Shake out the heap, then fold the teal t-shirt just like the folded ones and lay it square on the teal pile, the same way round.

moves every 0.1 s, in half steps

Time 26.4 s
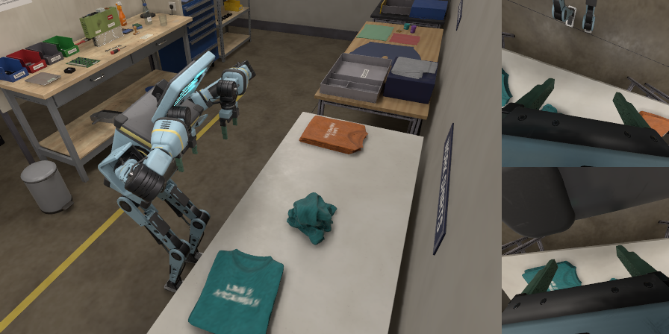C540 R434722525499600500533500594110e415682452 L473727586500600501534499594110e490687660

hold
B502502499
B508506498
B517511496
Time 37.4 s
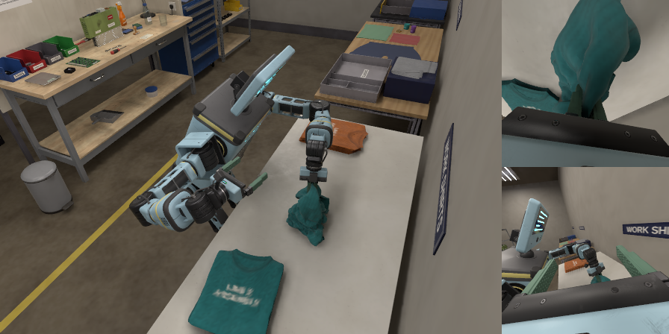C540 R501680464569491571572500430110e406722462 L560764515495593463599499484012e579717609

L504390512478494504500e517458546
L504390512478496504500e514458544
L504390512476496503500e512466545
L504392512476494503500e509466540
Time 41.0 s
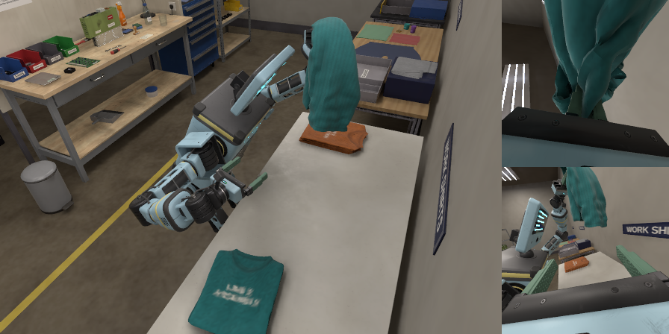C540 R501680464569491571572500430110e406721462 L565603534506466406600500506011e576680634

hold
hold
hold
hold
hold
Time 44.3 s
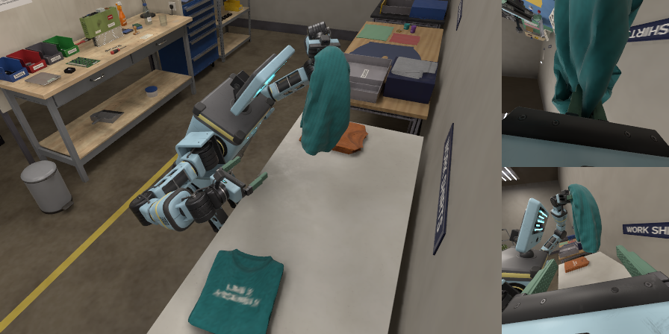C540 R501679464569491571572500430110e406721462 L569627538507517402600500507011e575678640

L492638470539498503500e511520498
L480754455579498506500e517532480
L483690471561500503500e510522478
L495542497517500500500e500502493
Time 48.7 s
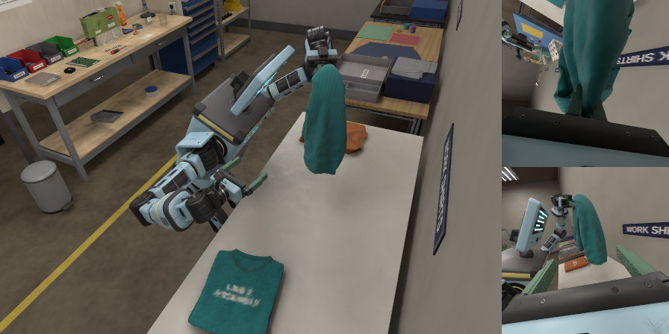C540 R501680464569491571572500430110e406721462 L567643533506542410600500507011e574676636

hold
hold
hold
hold
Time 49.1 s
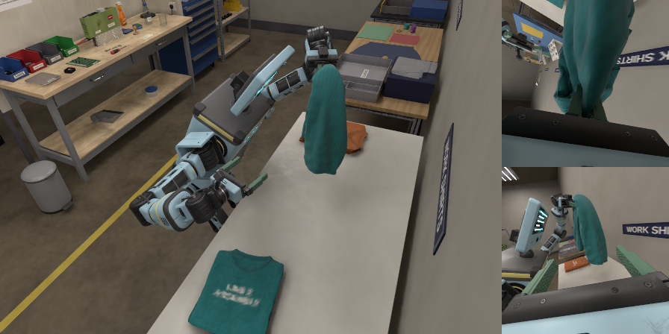C540 R501680464569491571572500430110e406721462 L567643533506542410600500507011e574676636

hold
hold
hold
hold
hold
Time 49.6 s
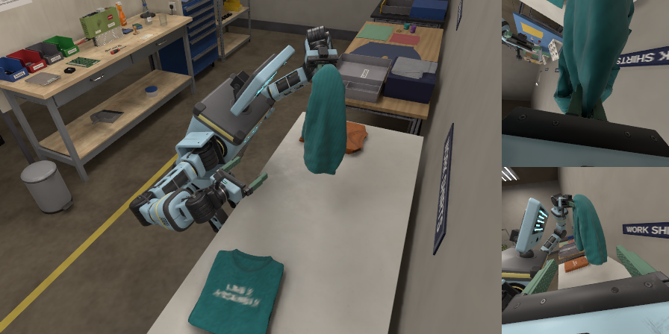C540 R501680464569491571572500430110e406721462 L567643533506542410600500507011e574676636

R506510502
R515522506
R529540511500498500500
R543558515500496500500
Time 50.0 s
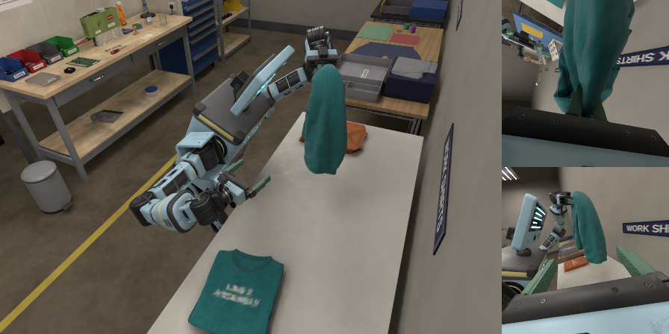C540 R504684465569491572572500431110e406722462 L567643533506542410600500507011e574676636

R556570522500496500500
R561576528500494500500
R562574533500494500500
R563570536500494500500
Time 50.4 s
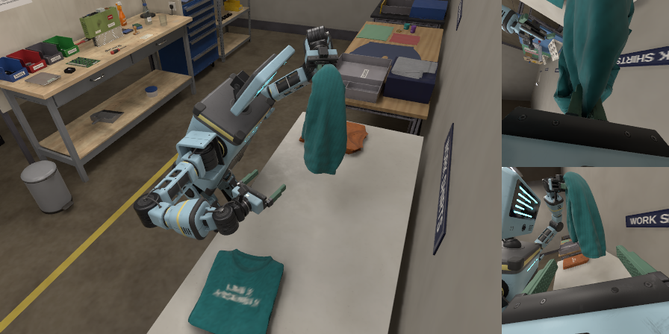C540 R517701471566491575575500434110e411721459 L567643533506542410600500507011e574676636

R562564541
R561558542500496500500
R558552546500494500500
R559544548500494500500
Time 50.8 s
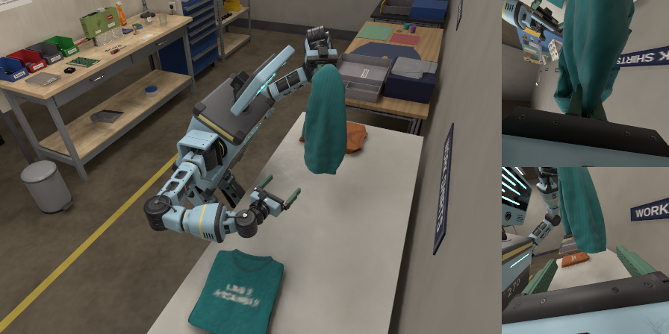C540 R530714481563491577578500437110e420721455 L567643533506542410600500507011e574676636

R558536550500496500500
R557530552499496502500
R555520553499496502500e559494485
R555512558500496500500
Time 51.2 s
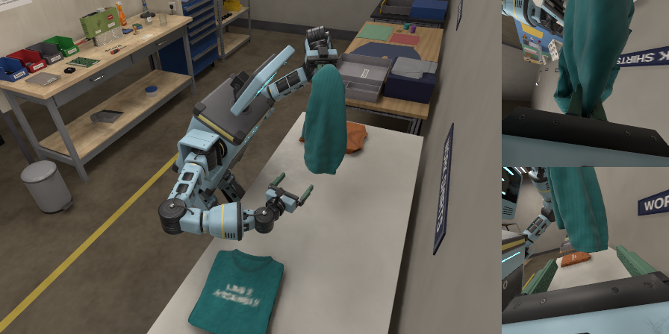C540 R543721492560491580580500440110e433721451 L567643533506542410600500507011e574676636

R554508562
R556510566500498500500
R556508570500498500500
R556506573500498500500e573500500
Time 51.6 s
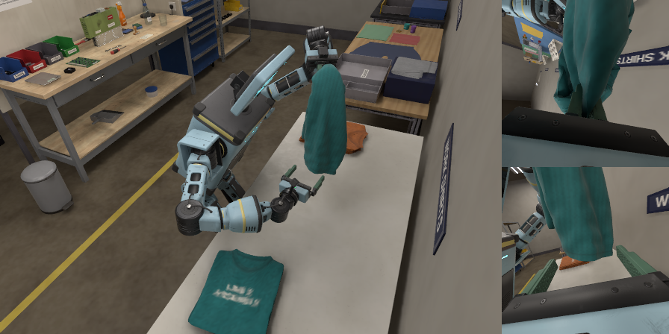C540 R555723507558491581581500442110e448721450 L567643533506542410600500507011e574676636

R550504571500498500500e571498503
R543502561
R528502544
R516500526500498500500
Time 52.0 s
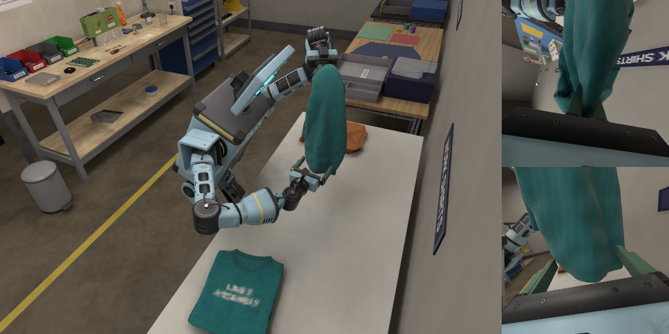C540 R565723521557491582582500443110e460722450 L568643533506542410600500507011e574676636

R506500512
hold
hold
hold
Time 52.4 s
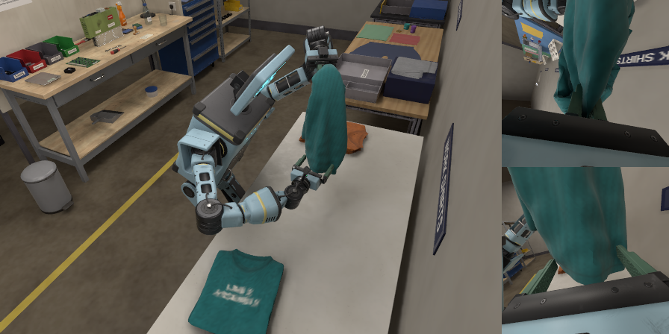C540 R566723522556491582583500444110e462722451 L567643533506542410600500507011e574676636

hold
hold
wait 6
R500500500500500500478
R500500503500500500490
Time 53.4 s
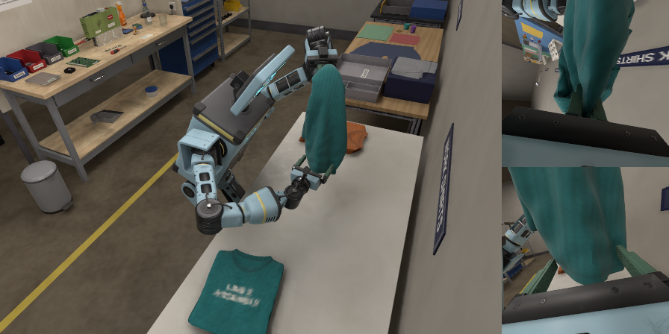C540 R566723522556491582583500444110e462722451 L567643533506542410600500507011e574676636

R500500503500500500490
R500500503500500500490
hold
R500500500500500500490
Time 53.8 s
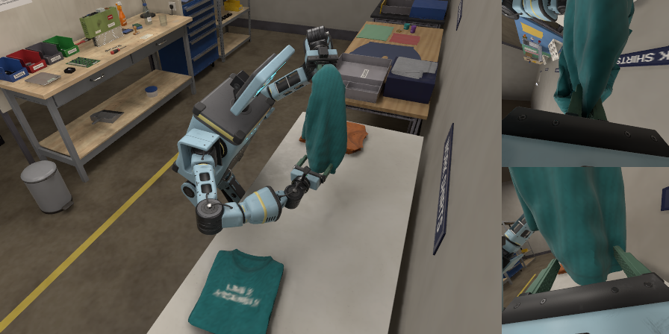C540 R566723523556491582583500444100e462722451 L567643533506542410600500507011e574676636

R500500500500500500490
R500500500500500500490
R500500500500500500490
R500500500500500500490
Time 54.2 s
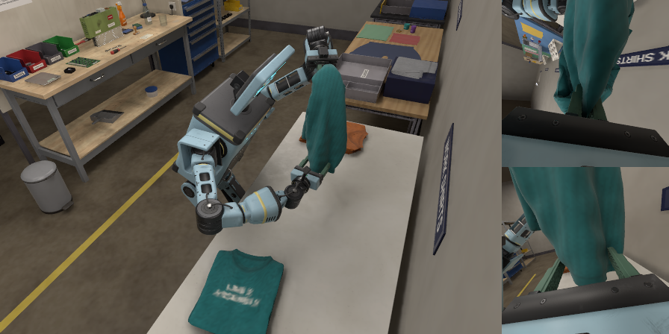C540 R566723523556491582583500444080e462722451 L567643533506542410600500507011e574676636

R500500500500500500490
R500500500500500500490
R500500500500500500496
hold
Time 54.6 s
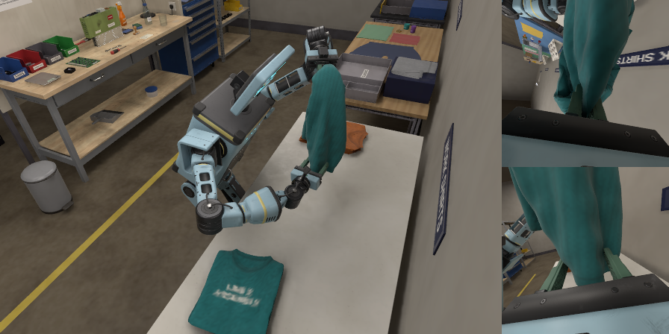C540 R566723523556491582583500444066e462722451 L567643533506542410600500507011e574676636

hold
R500500500500500500490
R502500501500500500490
R500500503500500500490
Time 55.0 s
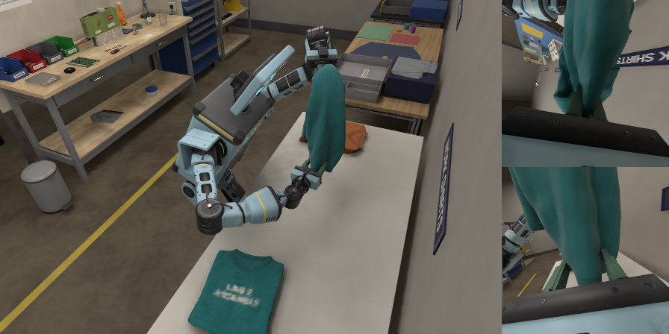C540 R566723523556491582583500444056e463722451 L567643533506542410600500507011e574676636

R500500503500500500490
R500498503500500500490
R502500501500500500490
R500500503500500500490
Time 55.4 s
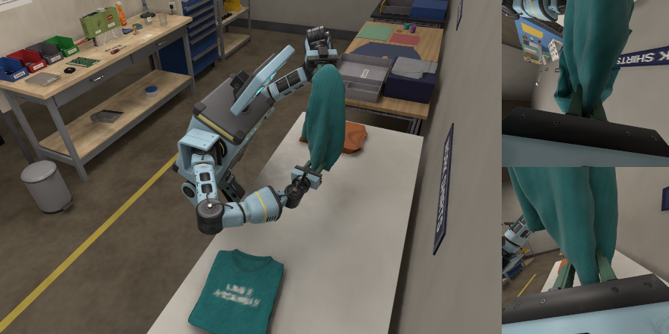C540 R566723523556491582583500444036e463722451 L567643533506542410600500507011e574676636

R499500502500500500490
R500500500500500500490
R500500500500500500490
R500500500500500500490
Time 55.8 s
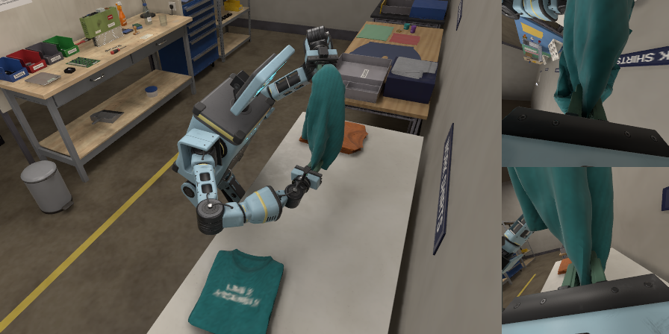C540 R566723523556491582583500444016e463722451 L567643533506542410600500507011e574676636

R500500500500500500492
R500500500500500500493
hold
hold
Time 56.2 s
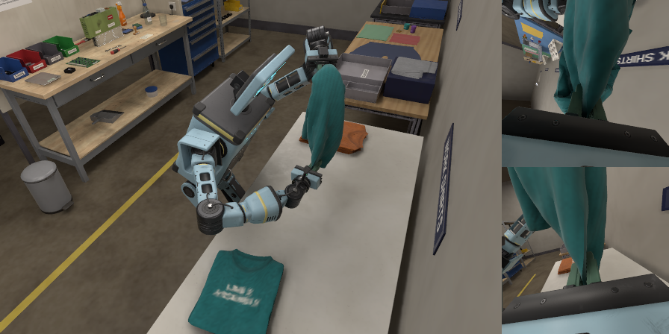C540 R566723523556491582583500444006e463722451 L567643533506542410600500507011e574676636

hold
hold
R496492492 L503500502
R491480482501502498500 L504502505
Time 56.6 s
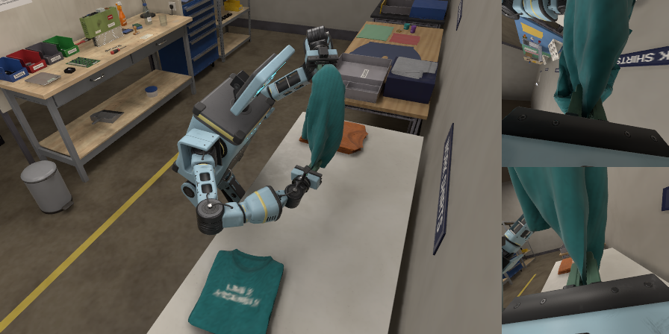C540 R566723523556491582583500444006e462722451 L568643534506542410600500507011e574676636

R482464466 L505506513
R476448454503502500500 L507508517500500500500
R472434446504502498500e456472496 L510510521
R468424441504502498500e457468499 L511514522500502500500
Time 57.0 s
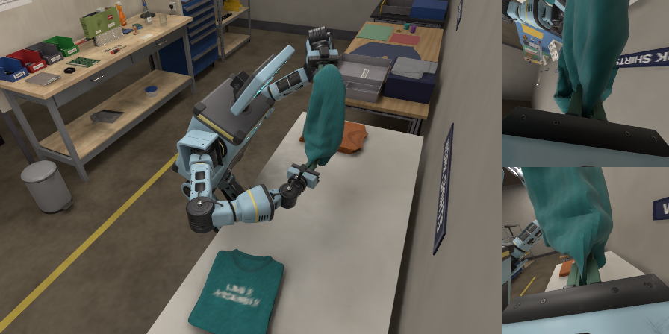C540 R561712513558489581581500442006e454717450 L569645537506542410600500506011e576678639

R470420442504502498500 L511516522
R472418449502502497500 L510516521
R476420454502504497500 L509520518
R479418461 L510520517500502500500
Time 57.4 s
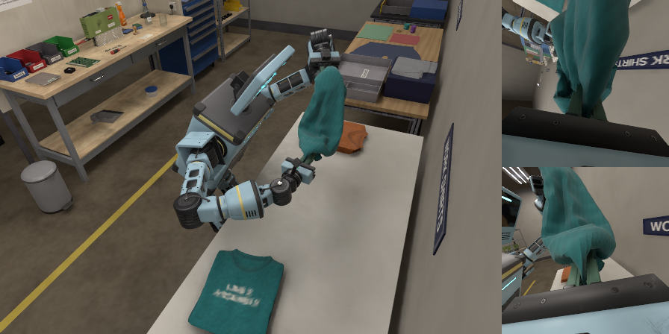C540 R555694501559486579580500440006e446713450 L571649542505542409600500505011e578682644

R481416467504502498500 L507520515
R486416475504502498500e492474504 L506522512
R490416483504504498500e497470505 L504522508
R492414490504504498500e504472505 L503522507501502498500e506512516
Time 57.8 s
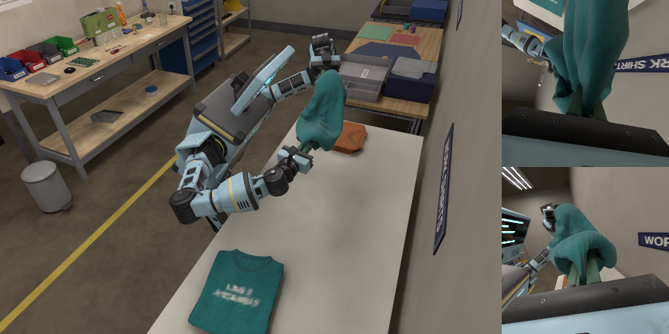C540 R552678496560484578579500439006e445707451 L573653544503542409600500504011e580687647

R496414495504504498500e511470505 L502524504
R499414502504502498500e513468506 L500526500502502501500
R499414504502502497500e519464508 L500530500
R500412507503504495500 L500528500503500500500
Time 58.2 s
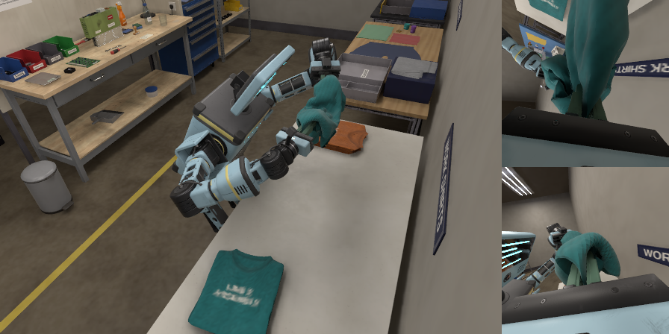C540 R552656495562481576578500437006e448700452 L573660545502543410600500502011e582690649

R502410511505504496500 L502532501503502500500
R502408514504504498500 L500532500503502500500
R506410519504504498500e532466513 L500534500503502500500
R507408522504504498500e539468515 L500536500
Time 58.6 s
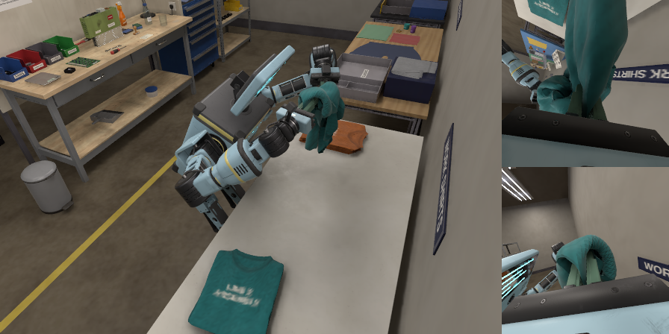C540 R552636498563478574576500435006e454692455 L573667545500545410600500500011e583694651

R509408526504504498500e543466518 L502538501503502500500
R509406533503504495500e544458524 L502538501
R510414534e542458527 L499536502503500500500
R510426531504502498500e538462526 L499532502504500501500
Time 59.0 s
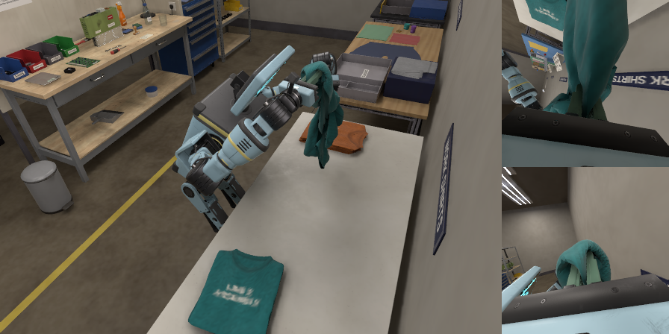C540 R555617505565476572575500433006e463683460 L572675545499545411600500499011e585698653

R507446522504502498500e527474521 L502524501
R504466512504502498500e518486513 L500518500
R500482503 L500510500504500498500
hold
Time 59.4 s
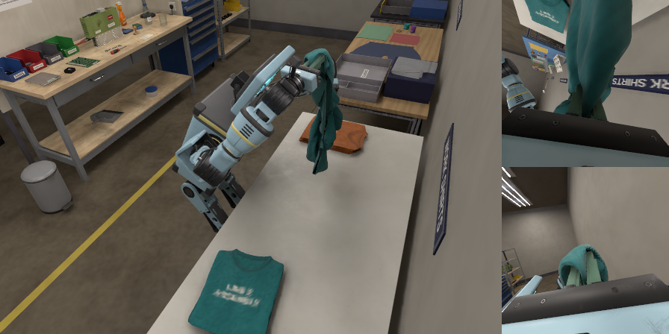C540 R557609509565475572574500433006e468679464 L572678545498546411600500498011e585700654

hold
hold
hold
hold
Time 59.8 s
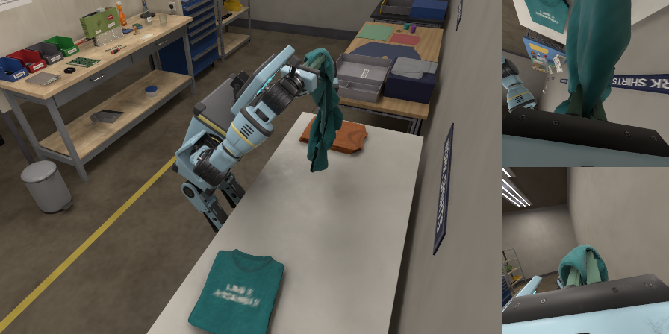C540 R557609509565475571574500433006e468679464 L572678545498546411600500498011e585700654

hold
hold
hold
hold
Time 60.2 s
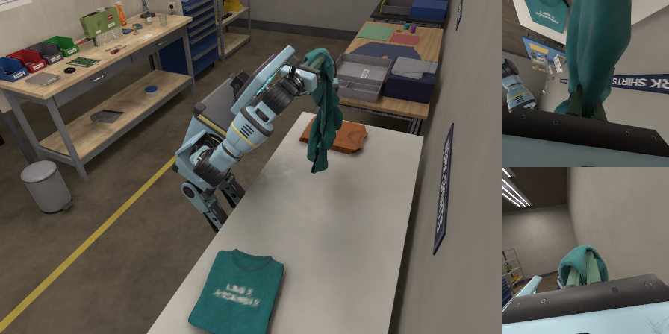C540 R557609509565475571574500432006e468679464 L572678545498546411600500498011e585700654

hold
hold
hold
L500500500500500500500
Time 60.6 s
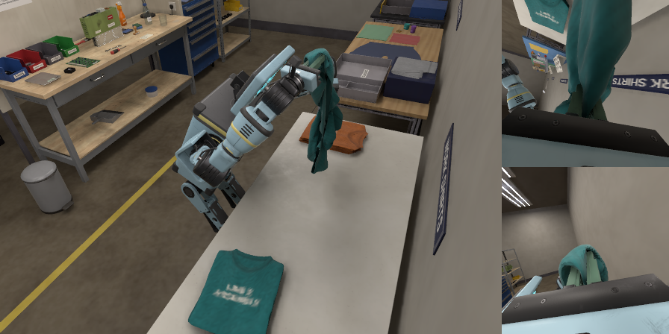C540 R557609509565475571574500432006e468679464 L572678545498546411600500498011e585700654

hold
hold
hold
R498496496
L502504501503500500540
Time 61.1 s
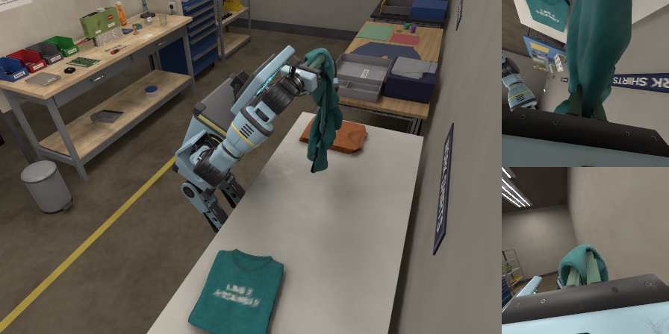C540 R557609509565475571574500432006e468679464 L572677545498545411600500497011e585700654

L502504501503500500540
L500500500503498500540
R500502500 L500498500500498500540
L500500500500500500540
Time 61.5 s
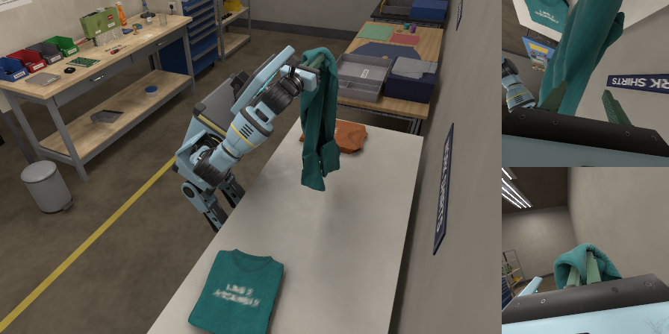C540 R556608509565474571574500432006e468679464 L572678545498546411600500498073e585700654

L500500500500500500540
L498498499500500500530
hold
hold
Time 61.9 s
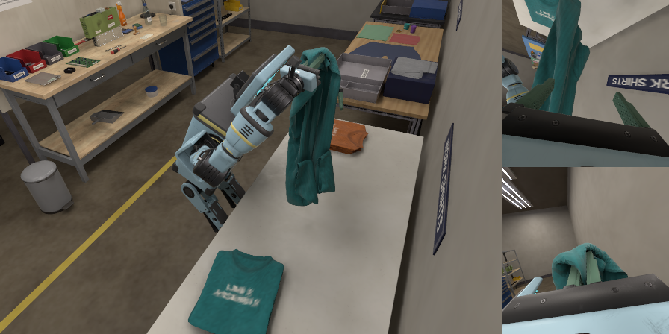C540 R556608509565474571574500433006e468679464 L572678545498546411600500498110e585700654

hold
hold
hold
hold
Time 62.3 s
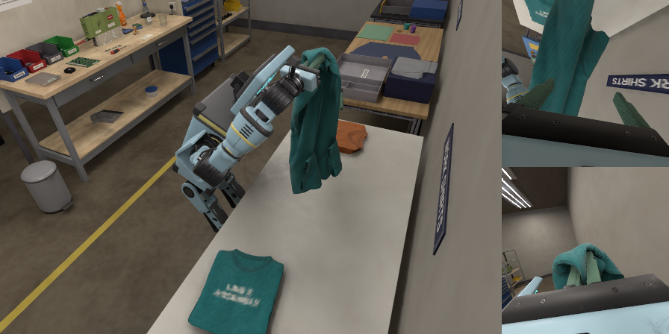C540 R556608509565474571574500433006e468679464 L572678545498546411600500498110e585700654

hold
R500498500 L503502507
R500496500 L506506516503502500500
R500490503501500498500 L510508534
